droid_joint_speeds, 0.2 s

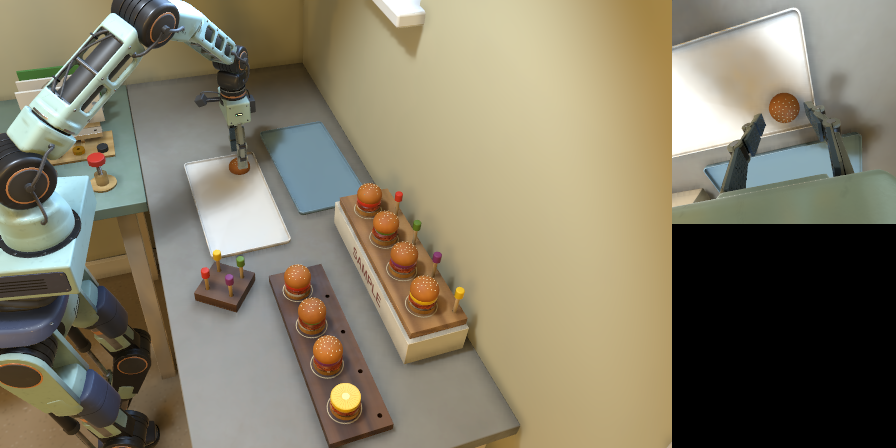R joints -33 51 21 86 -22 46 50, 419 411 57, 1 0 -100, -20 98 0, 70. Torso joints 427. Base. Camera 426 -918 1044, 15 71 -69, 99 -16 4

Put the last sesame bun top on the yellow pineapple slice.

[-0.04, 0.15, -0.06, -0.01, -0.04, -0.14, 0.03, 0.49, 0.000, 0.000, 0.000, 0.00]
